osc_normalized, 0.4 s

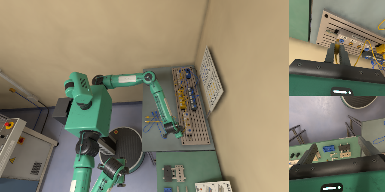R 299 -387 372, 0 0 -100, 0 100 0, 110. L 686 -87 154, 47 12 -88, -24 97 0, 14. Base. Camera 527 -484 1298, -10 55 -83, 99 0 -12

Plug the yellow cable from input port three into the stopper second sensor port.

[0.000, -0.003, -0.001, 0.000, 0.000, 0.000, -1.00, 0.266, 0.357, -0.088, 0.058, -0.312, -0.224, 1.00, 0.000, 0.000, 0.000]
